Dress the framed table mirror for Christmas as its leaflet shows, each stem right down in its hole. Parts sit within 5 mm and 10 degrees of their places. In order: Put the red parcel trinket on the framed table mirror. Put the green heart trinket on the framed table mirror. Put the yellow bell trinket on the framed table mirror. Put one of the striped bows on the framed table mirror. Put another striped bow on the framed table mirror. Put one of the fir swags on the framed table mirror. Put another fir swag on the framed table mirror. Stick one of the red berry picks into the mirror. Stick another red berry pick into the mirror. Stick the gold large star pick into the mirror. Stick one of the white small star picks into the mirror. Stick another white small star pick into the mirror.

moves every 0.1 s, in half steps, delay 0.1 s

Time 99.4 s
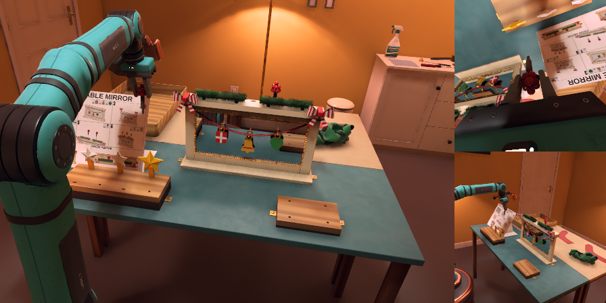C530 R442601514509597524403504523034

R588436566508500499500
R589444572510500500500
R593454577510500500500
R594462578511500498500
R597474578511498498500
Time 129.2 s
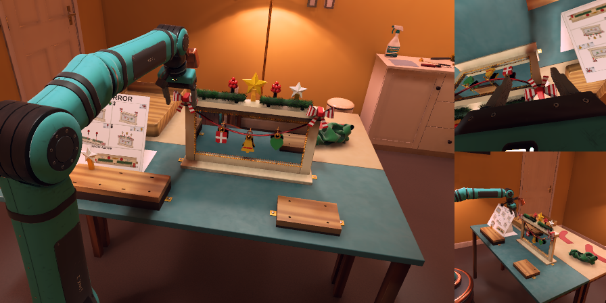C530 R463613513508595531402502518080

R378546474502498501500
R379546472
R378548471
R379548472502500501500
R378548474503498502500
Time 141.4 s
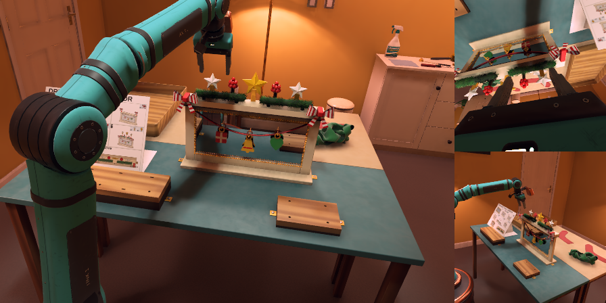C530 R496582515506593537401501515074

hold
hold
hold
hold
hold
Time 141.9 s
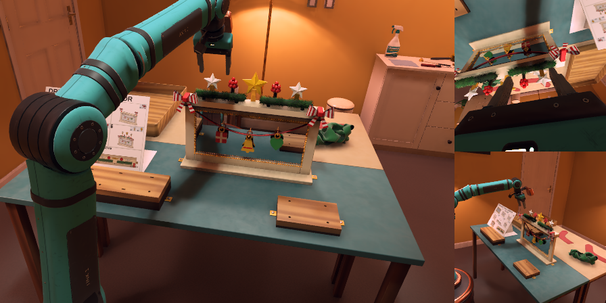C530 R496582515506593537401501515074

done
